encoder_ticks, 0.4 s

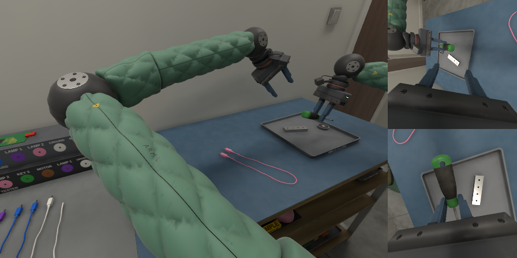R joints 88 48 -73 107 -77 92 -43, 741 -168 127, -4 28 -96, 97 22 3, 26. L joints 113 44 -94 107 125 -58 -113, 732 29 271, 8 -66 -75, -9 74 -66, 62. Torso joints 454. Base. Camera 114 408 487, 86 -6 -51, -10 -99 -4
3052,2595,1214,3264,1172,3090,1562,26,3335,2550,978,3266,3466,1393,757,62,454,0,0,2048

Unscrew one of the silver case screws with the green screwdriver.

2981,2593,1298,3241,1293,2945,1578,10,3334,2551,977,3267,3465,1395,757,62,457,0,0,2048
